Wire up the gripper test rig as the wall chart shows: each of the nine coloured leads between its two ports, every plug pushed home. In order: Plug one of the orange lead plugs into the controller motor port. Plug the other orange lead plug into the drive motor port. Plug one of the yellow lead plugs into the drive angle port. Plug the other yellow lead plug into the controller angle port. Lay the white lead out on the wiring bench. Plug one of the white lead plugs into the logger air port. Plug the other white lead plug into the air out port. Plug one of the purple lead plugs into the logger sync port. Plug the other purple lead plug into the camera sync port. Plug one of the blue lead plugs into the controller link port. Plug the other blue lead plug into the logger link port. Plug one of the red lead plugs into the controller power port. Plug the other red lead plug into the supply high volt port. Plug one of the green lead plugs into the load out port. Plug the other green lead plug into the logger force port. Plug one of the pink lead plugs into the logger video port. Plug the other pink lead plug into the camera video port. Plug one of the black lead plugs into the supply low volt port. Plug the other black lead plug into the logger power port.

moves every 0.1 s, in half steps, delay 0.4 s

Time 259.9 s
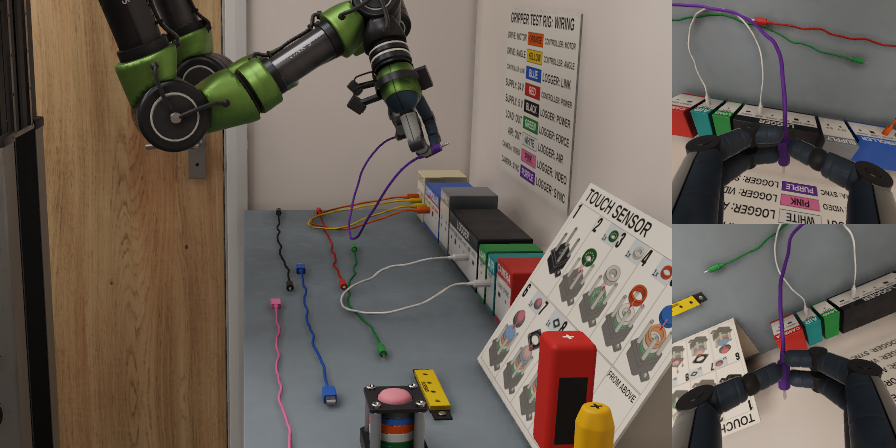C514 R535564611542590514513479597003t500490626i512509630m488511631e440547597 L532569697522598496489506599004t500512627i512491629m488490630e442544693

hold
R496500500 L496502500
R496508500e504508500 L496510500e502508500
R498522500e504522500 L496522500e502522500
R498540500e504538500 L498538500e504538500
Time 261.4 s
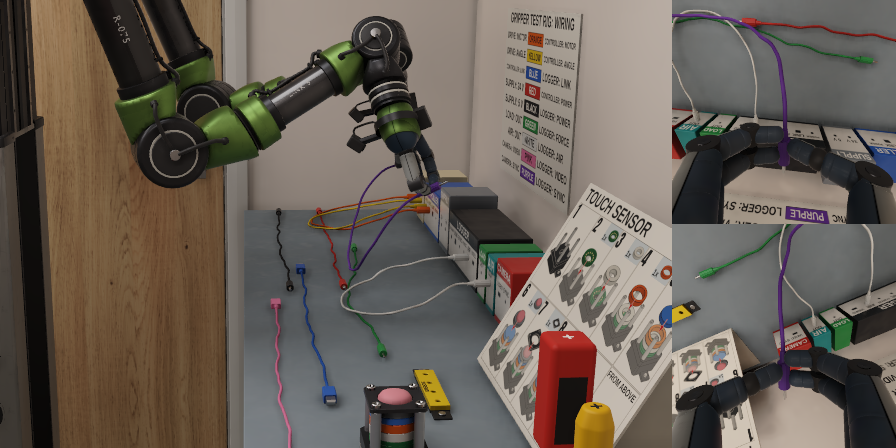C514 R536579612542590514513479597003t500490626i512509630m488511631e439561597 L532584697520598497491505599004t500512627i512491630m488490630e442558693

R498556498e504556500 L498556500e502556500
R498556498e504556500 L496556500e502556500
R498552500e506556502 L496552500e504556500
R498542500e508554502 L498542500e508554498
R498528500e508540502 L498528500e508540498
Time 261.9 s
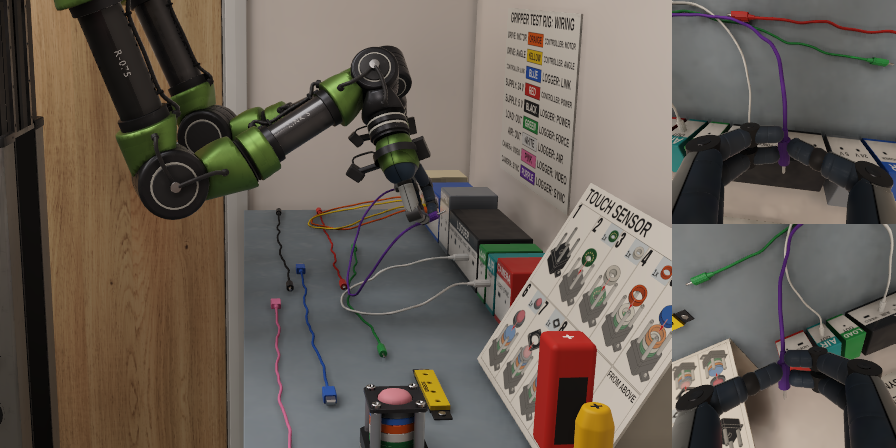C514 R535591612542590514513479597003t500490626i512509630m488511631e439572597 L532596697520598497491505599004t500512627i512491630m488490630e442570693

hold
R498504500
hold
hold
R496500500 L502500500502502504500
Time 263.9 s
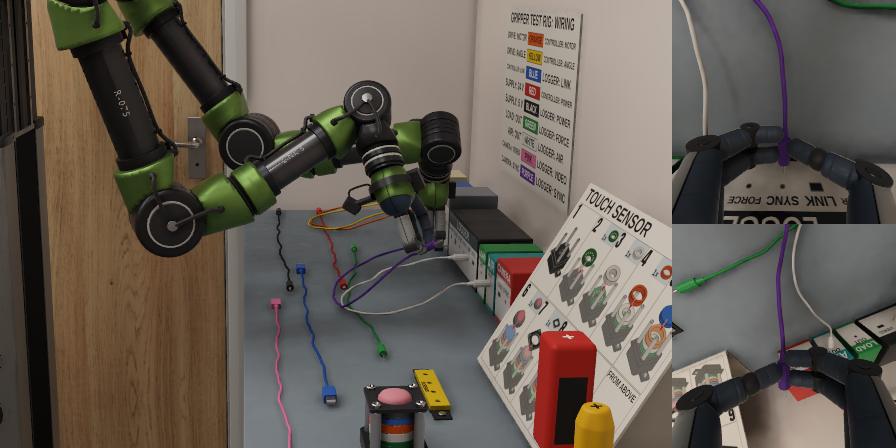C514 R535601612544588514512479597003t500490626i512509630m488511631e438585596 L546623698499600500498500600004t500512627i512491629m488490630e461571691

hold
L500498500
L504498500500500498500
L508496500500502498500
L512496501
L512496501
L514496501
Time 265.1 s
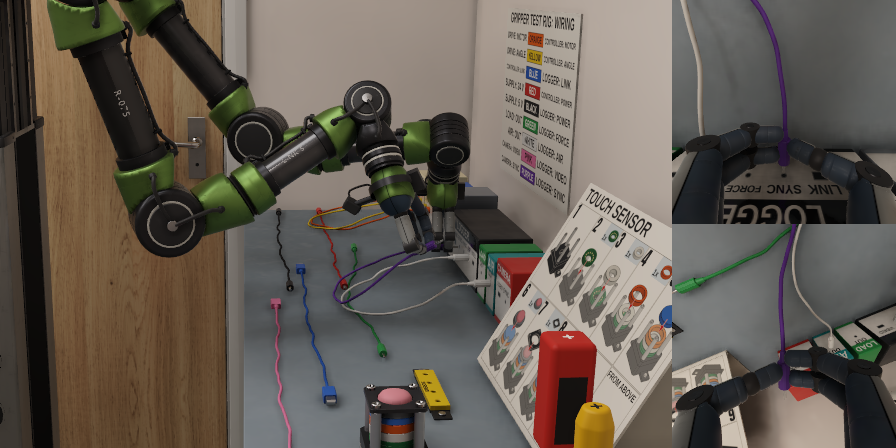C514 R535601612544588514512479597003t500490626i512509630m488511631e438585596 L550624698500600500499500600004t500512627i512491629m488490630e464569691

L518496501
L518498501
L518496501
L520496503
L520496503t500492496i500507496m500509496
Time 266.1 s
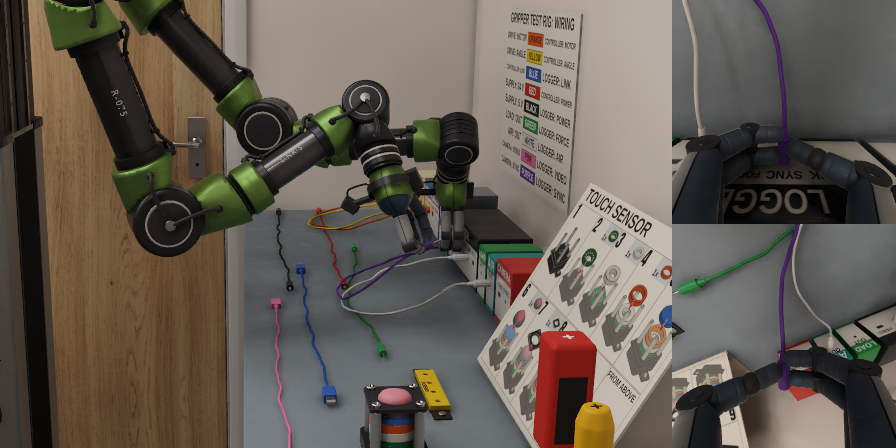C514 R534601612545588514512479597003t500490626i512509630m488511631e438585596 L555623698499600500499500600003t500511627i512491630m488490630e470564691

L512498501
L508498500
L502498500
L494500500
L492500500
L490502500
hold
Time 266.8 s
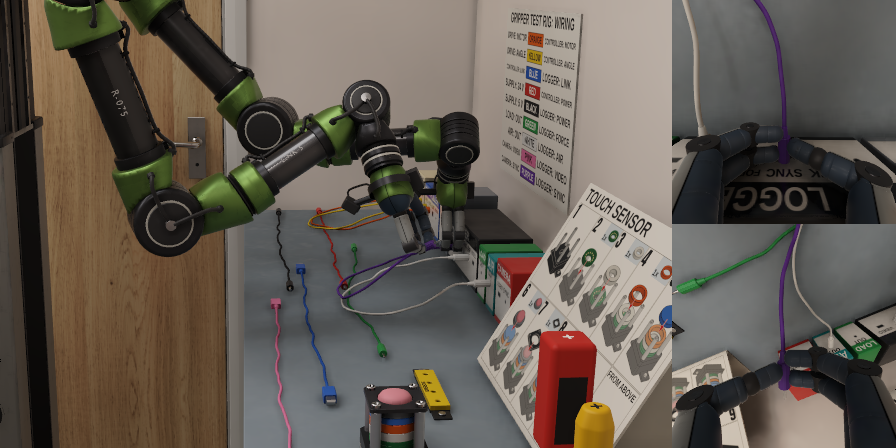C514 R535601612545588514512479597003t500490626i512509630m488511631e438585596 L555623698500600500499500600005t500512628i512491630m488489631e469565691

hold
hold
hold
hold
R502500500500496504500 L492496500i500501499m500502499
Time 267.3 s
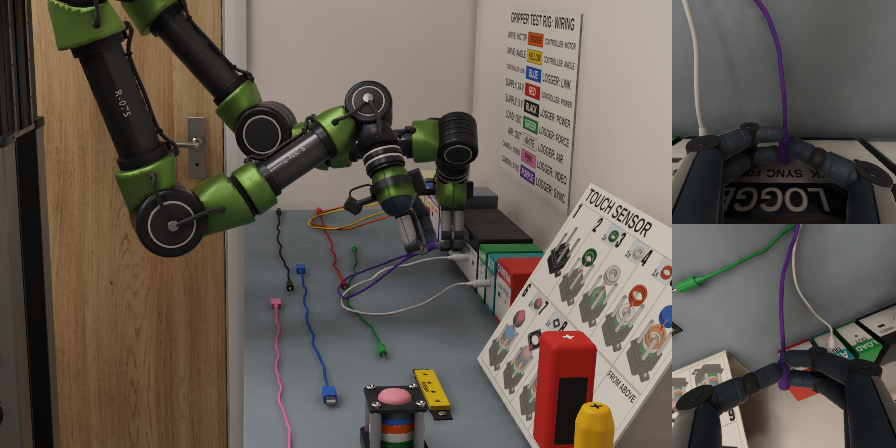C514 R535601612544588514512479597003t500490626i512509630m488511631e438585596 L554623698501600500499500600005t500512628i512491631m488489631e468566691

R506502500500490510500 L490490500t500499500i500501500m500501500
R516506501497478520500 L480478499t500501500i500499500m500499500
R524512503495470530500 L468468498t500503500i500497500m500497500
R532516504494460542500 L450458504500496500500t500505500i500493500m500494500
R536520504494456548500 L435452513500492498500t500503501
R540526504495458552500 L424452534500484494500t500502501m500497500
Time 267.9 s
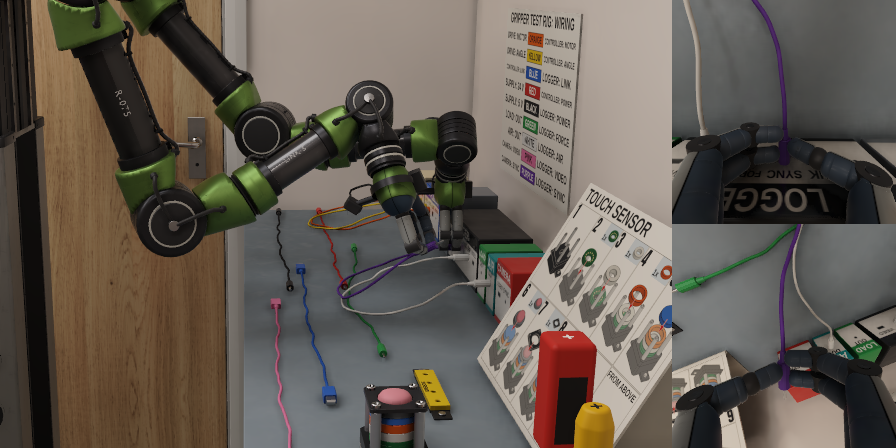C514 R535602612543589515510479597003t500490626i512509630m488511631e439585597 L554623698501600500499500600005t500512628i512491630m488489631e467566691

R542538504496464550500 L419456558499476488500t500501501
R542552504496476542500 L422460584497466480500
R542566504496484532500 L427464605497460474500
R542570504497492522500 L437468607497458472500
R544568504 L445472599499462474500
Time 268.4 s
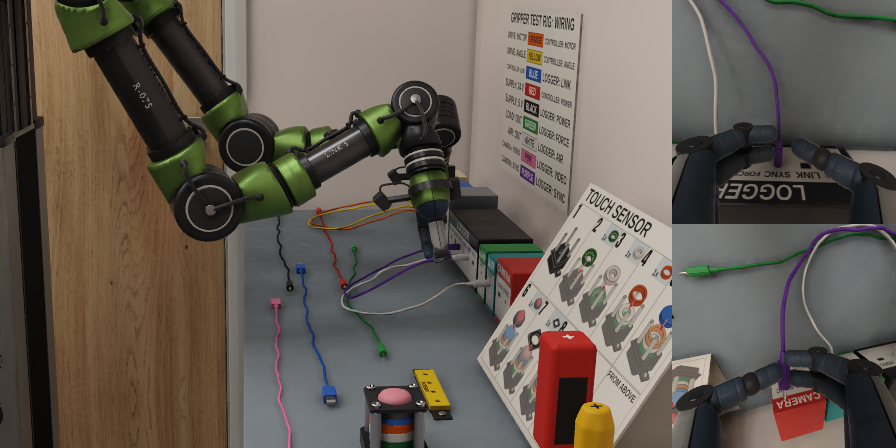C514 R542606613508598519489482598003t500490626i512509630m488511631e458576600 L543614701503600500494500600015t500516629i512484630m488484631e456575693

R542554504500500506500 L460478576499470480500
R536538504i500490495m500489493 L471484553501480486500
R528520501 L485490529500488492500
R518510501
R510502500
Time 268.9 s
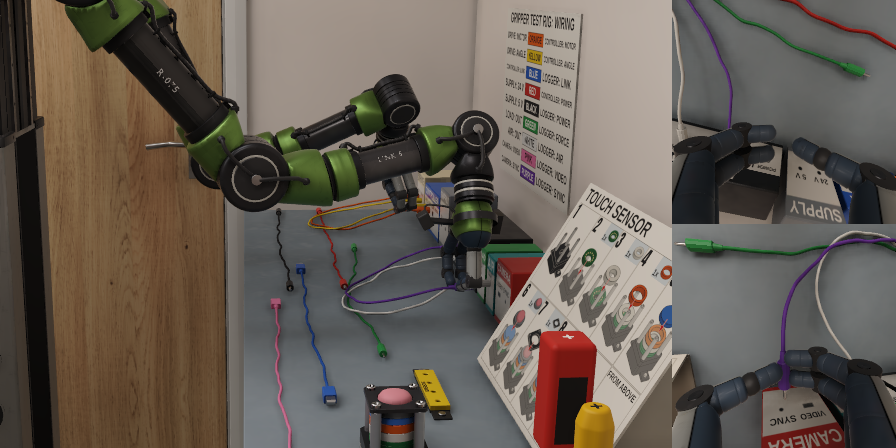C514 R550619614487598516483481597003t500490626i512509630m488511631e471566602 L531608721520598501469506595015t500516629i512484631m488484631e443582700

hold
hold
hold
hold
R500498498
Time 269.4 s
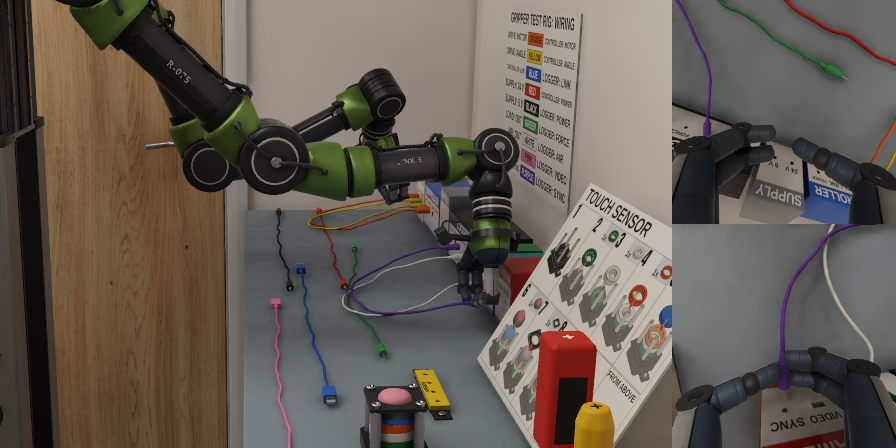C514 R555623614486598517484481597003t500490626i512508630m488511631e475562602 L528606726525597502463507592015t500516629i512484631m488484631e441583701

R504498498
R508498500498502500500
R510496500
R510496500498504500500
R508496500
R508498500
hold
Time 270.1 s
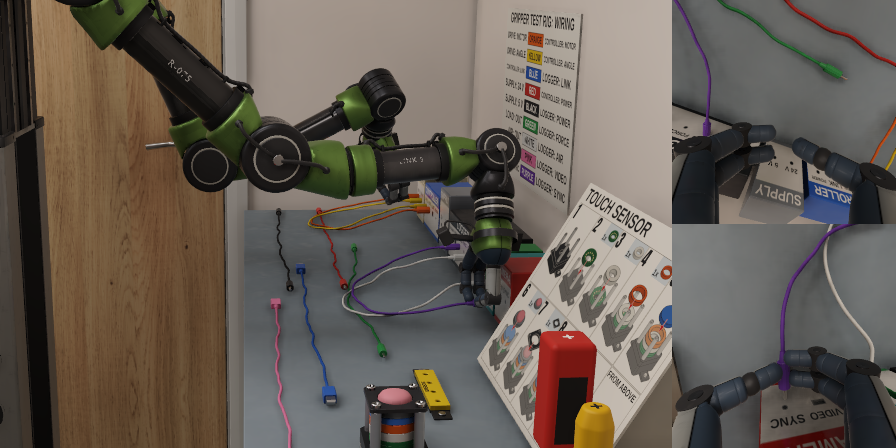C514 R556623614487598517484481597003t500490626i512508630m488511631e476561603 L528606726525597503463507592015t500516629i512484631m488484631e441583701

R504498500
R502498500
R504498500
hold
R504498498
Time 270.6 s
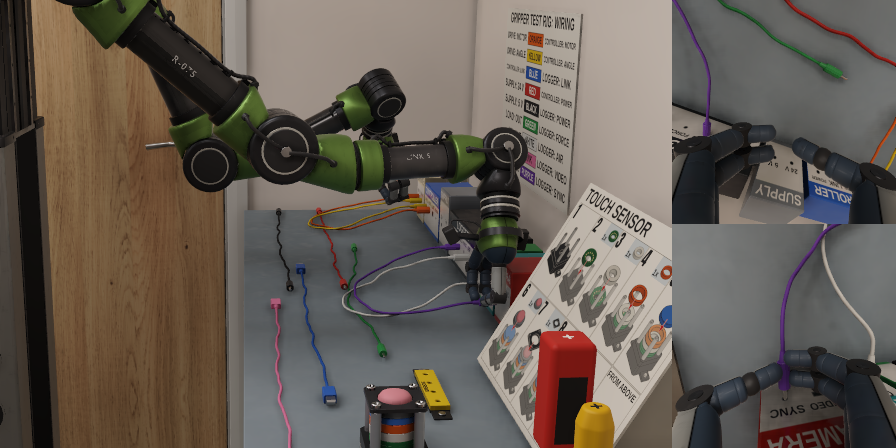C514 R559623614487598516485482597003t500490626i512508630m488511631e479559603 L528606726525597503463507592015t500516629i512484631m488484631e441583701

R504496498
hold
R504498500 L498498500
R498498500
hold
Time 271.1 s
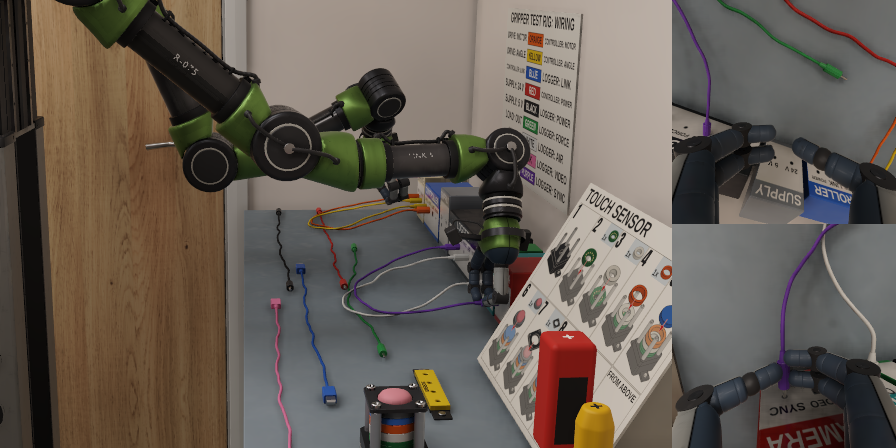C514 R559623615487598516485482597002t500490626i512508630m488510631e480558603 L528606726525597503463507592015t500516629i512484631m488484631e441583701

hold
Ri500490493m500489494
hold
hold
hold
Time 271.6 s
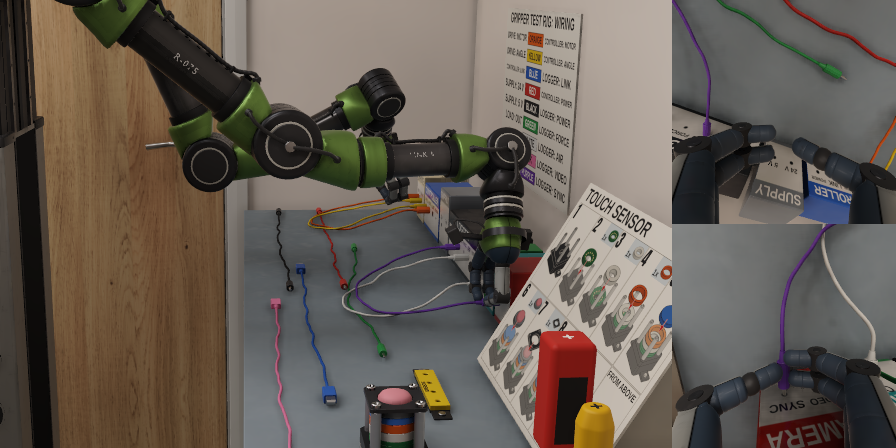C514 R560623615487598516485482597002t500490626i512508630m488510631e480557604 L528606726525597503463507592015t500516629i512484631m488484631e441583701

R500498498
R502498498
R506498498500500498500
R512498499
R516498501500500496500
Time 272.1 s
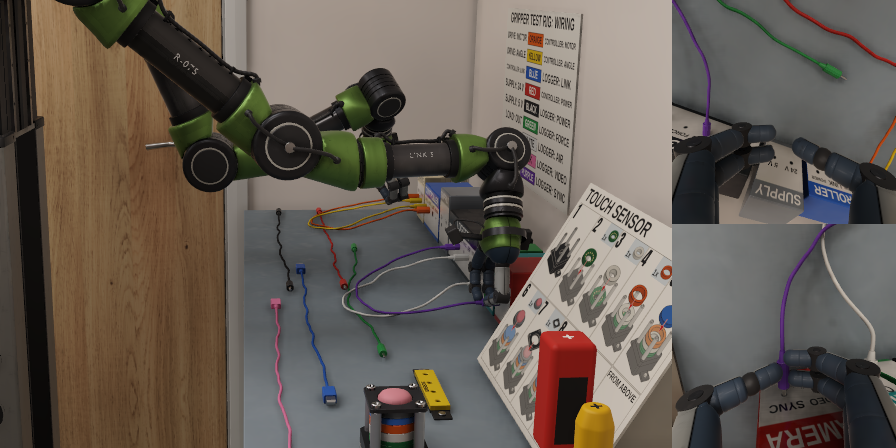C514 R560623615487598516485482597002t500490626i512508630m488510631e480557603 L528606726525597503463507592015t500516629i512484631m488484631e441583701

R516500501500500496500
R518498501
R520498501500500494500 L500500498
R522498499
R522498499
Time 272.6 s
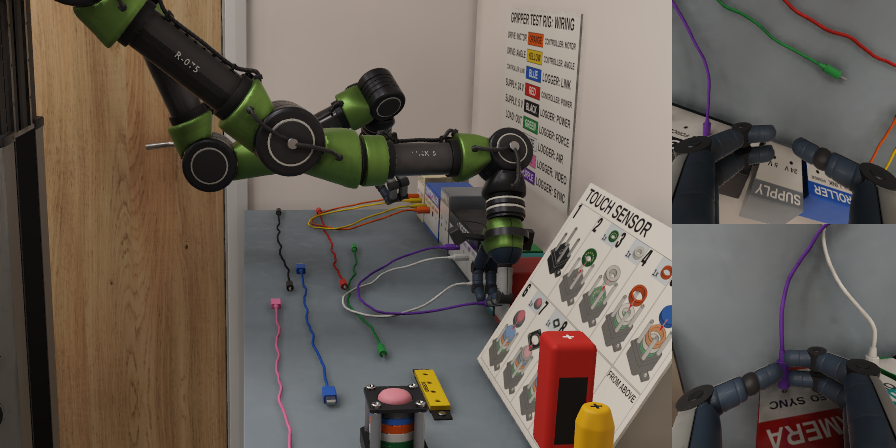C514 R561623615488598516485482597002t500490626i512508630m488510631e481556604 L528606726525597503463507592015t500516629i512484631m488484631e441583701

hold
R502502500500500500500
hold
hold
hold
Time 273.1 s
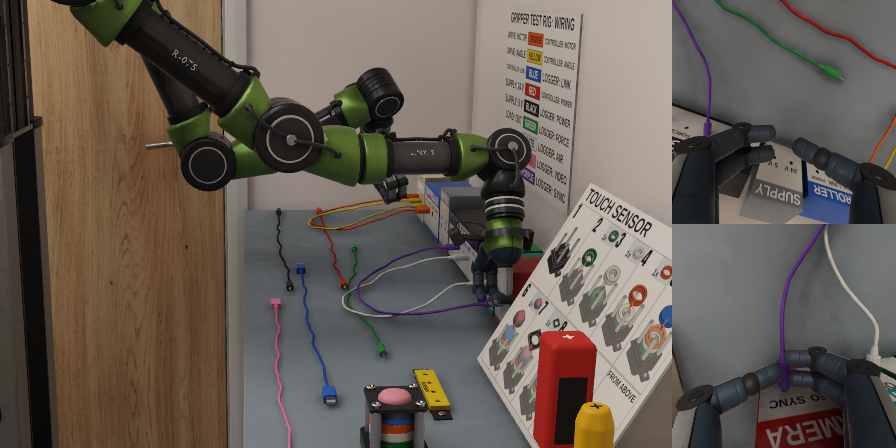C514 R561623615489598516485483597002t500490625i512509630m488510631e482555604 L528606726525597503463507592015t500516629i512484631m488484631e441582701

hold
hold
hold
R502500498
R502498498502500500500
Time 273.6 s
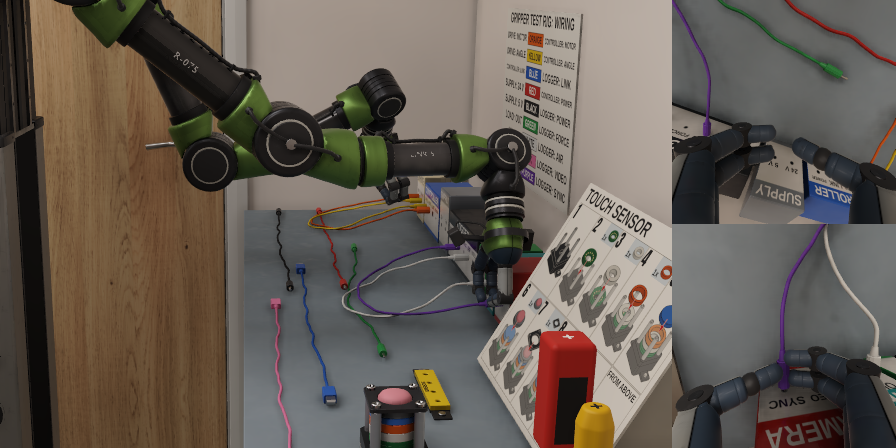C514 R561624615489598516485483597002t500490625i512509630m488510631e481556604 L528606726525597503463507592015t500516629i512484631m488484631e441582701

R500498498
hold
hold
hold
R502498500
R506498500
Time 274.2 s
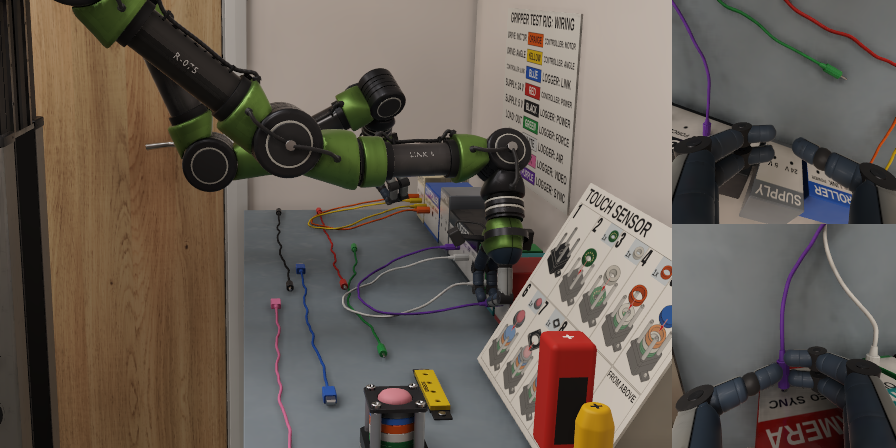C514 R561623615489598516485482597002t500490626i512508630m488510631e480557603 L528606726525597502463507592015t500516629i512484631m488484631e441582701

R510498500t500509495i500490494
R514498501
R520498501
R524496501
R526496501
R528496501
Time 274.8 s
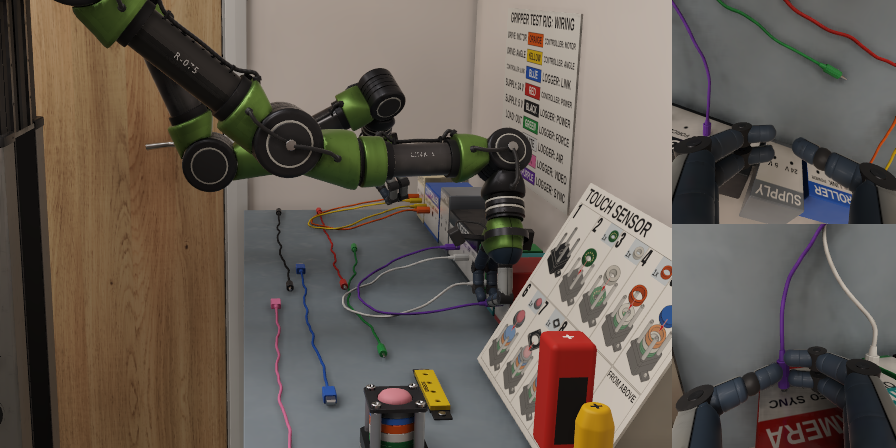C514 R561623615489598516485482597002t500490626i512508630m488510631e481556604 L528606726525597503463507592015t500516629i512484631m488484631e441583701

hold
hold
hold
hold
R524496501
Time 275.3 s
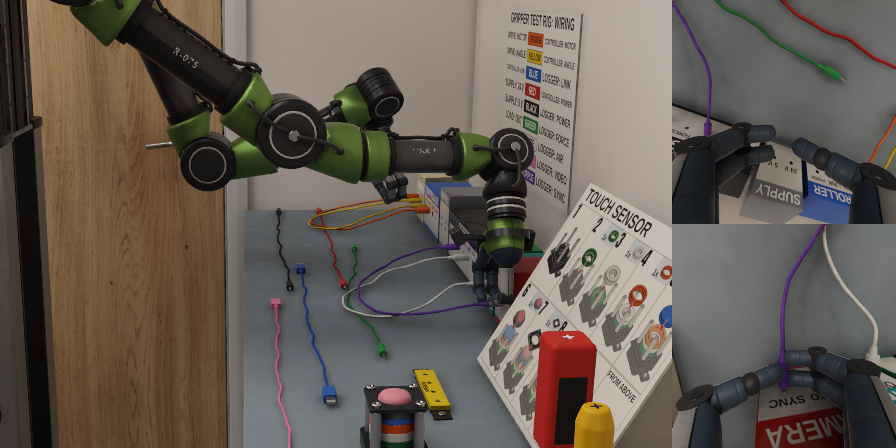C514 R561623615488598516485482597002t500490626i512509631m488510631e483553604 L527606726525597503463507592015t500516629i512484631m488484631e441582701

R520494499
R514494499
R508494498
R504494498
R500492498
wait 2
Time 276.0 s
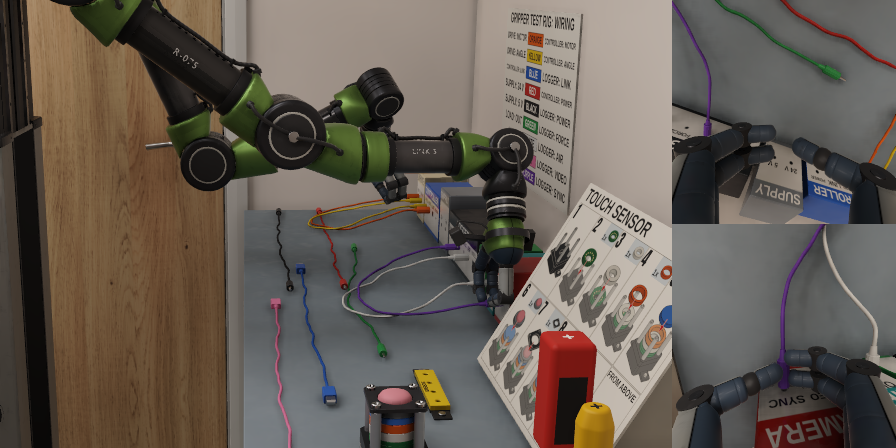C514 R561623615489598516485482597002t500490626i512509631m488510631e482555604 L528606726525597503463507592015t500516629i512484631m488484631e441582701

hold
hold
hold
R504496500
R508496500
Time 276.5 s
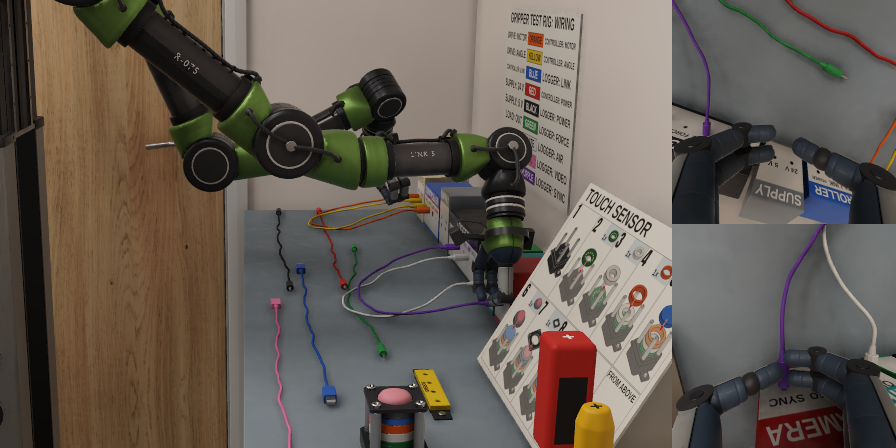C514 R561623615489598516485482597002t500490626i512508631m488510631e481557603 L528606726525597503462507592015t500516629i512484631m488484631e441582701

R514496501
R520494501
R524494501
R524494501
hold
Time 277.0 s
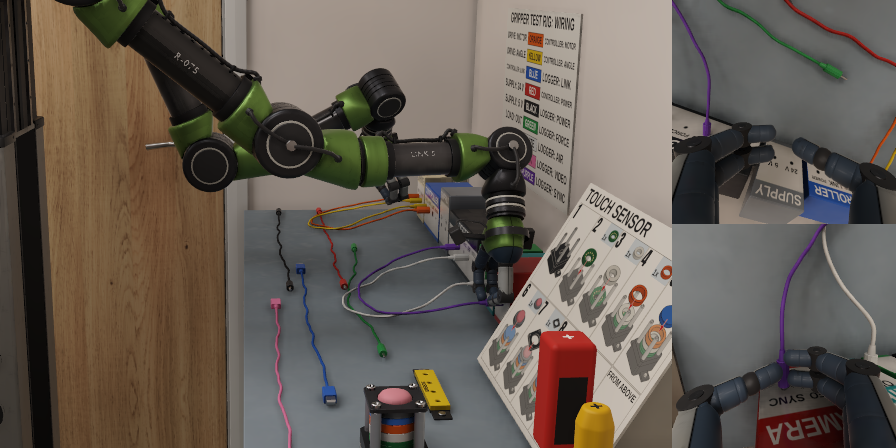C514 R561623615489598516485482597002t500490626i512508631m488510631e481557604 L528606726525597503463507592015t500516629i512484631m488484631e441583701

hold
hold
hold
hold
R510496498
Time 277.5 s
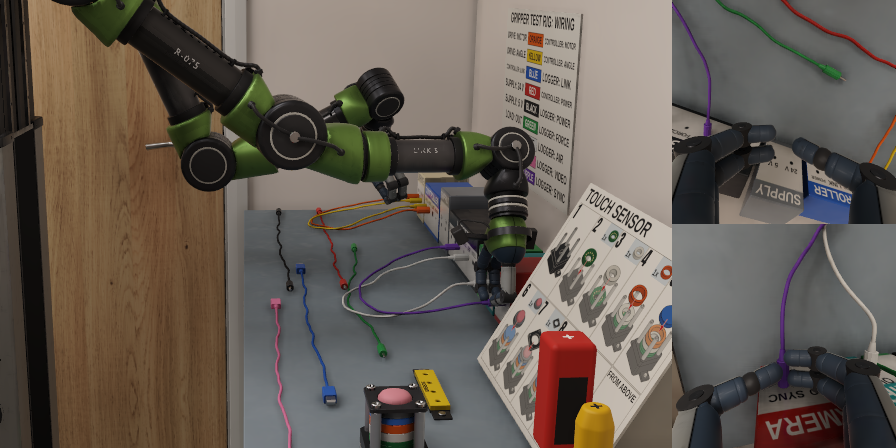C514 R562623615489598516484482597002t500490626i512509631m488510631e483554604 L528606726525597503463507592015t500516629i512484631m488484631e441582701

R502496498
R496496498
R494496498
R494496498500500502500
hold
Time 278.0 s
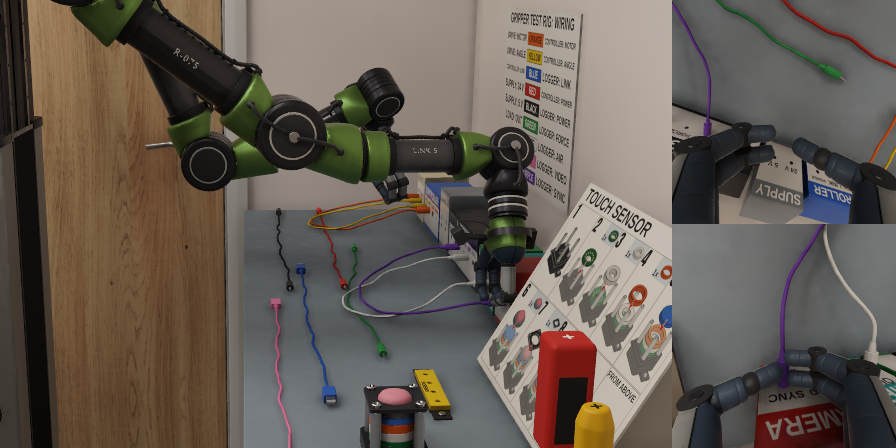C514 R562623615490598516484482597002t500490626i512509631m488510631e483554604 L528606726525597503463507592015t500516629i512484631m488484631e441582701

hold
hold
hold
R494492500t500507496i500493495m500492495 Lt500505500i500496500m500496499
R490486498t500502499i500497499m500497499
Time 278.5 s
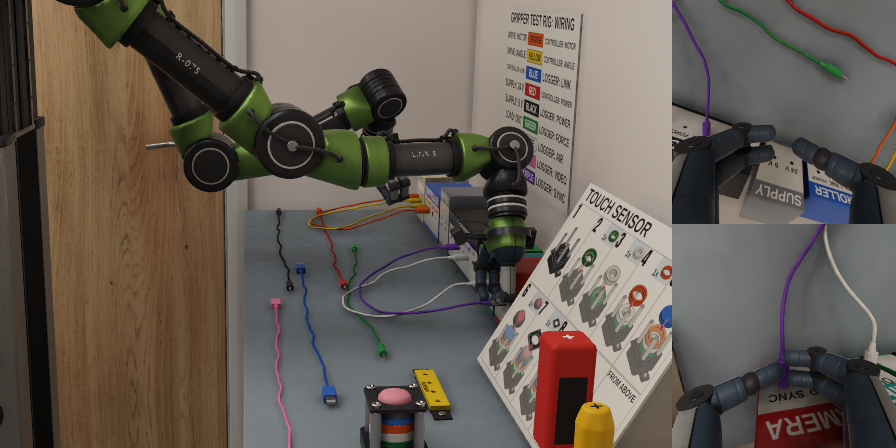C514 R562623615490598516484482597002t500490626i512508631m488510631e481557603 L529606726525597503462507592015t500516629i512484631m488484631e441583701

R480476497t500499500i500501500m500501500 Li500496500m500496500
R466466496t500498500i500502500m500502500
R450460496496500496500t500496500i500505500m500504500
R442460495490498492500t500496501i500507500m500506500
R442468495483498489500t500497502
R450476498479498487500t500498502
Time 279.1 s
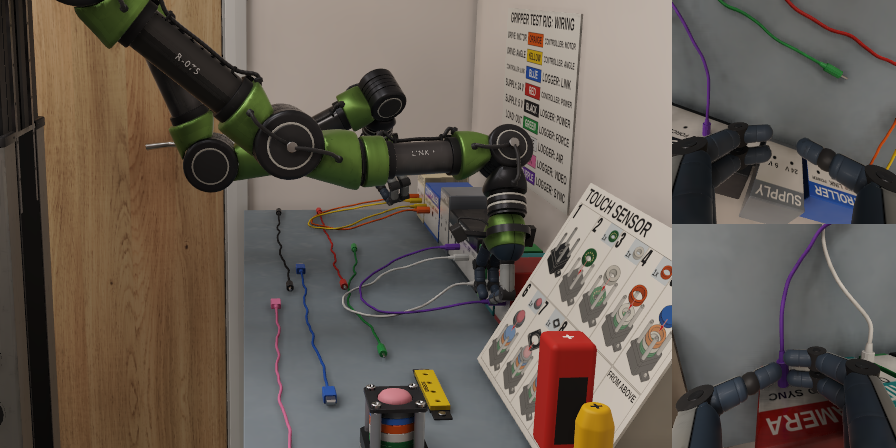C514 R561621615489598516484482597002t500490626i512508630m488509631e480557603 L528606726525597502463507592023t500521629i512481631m488481630e441583701

R466486498479500487500t500498502m500501500
R480494501481500489500
hold
R496498500
hold
